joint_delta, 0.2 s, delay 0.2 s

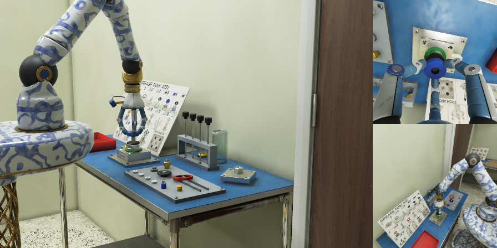R joints -3 35 23 117 -23 34 -30, 437 149 103, -2 -1 -100, 32 95 -1, 40, tips 0 -27 146, 24 14 146, -25 15 146. Torso joints 582. Base. Camera -327 -1491 472, 51 84 -19, 85 -52 0

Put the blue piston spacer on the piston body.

R488522485500487477512486t500511496i487492494m514491494 B500500500
